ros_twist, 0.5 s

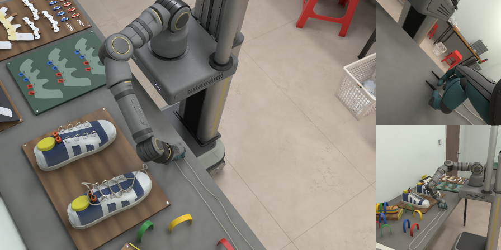R 258 347 804, 0 0 -100, -100 2 0, 6, tips 14 26 90, 15 53 92, 6 37 62. Base. Camera 723 892 2103, -38 -41 -83, -82 57 9

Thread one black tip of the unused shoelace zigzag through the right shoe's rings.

twist: {linear: {x: -0.001, y: 0.000, z: -0.008}, angular: {x: 0.00, y: 0.00, z: 0.00}}
gripper: {position: 0.000}
thumb: {thumb_x: 0.000, thumb_y: 0.010, thumb_z: 0.000}
index: {index_x: 0.001, index_y: -0.015, index_z: -0.001}
middle: {middle_x: 0.000, middle_y: 0.000, middle_z: 0.000}
cmd_vel: {linear: {x: 0.000, y: 0.000}, angular: {z: 0.000}}
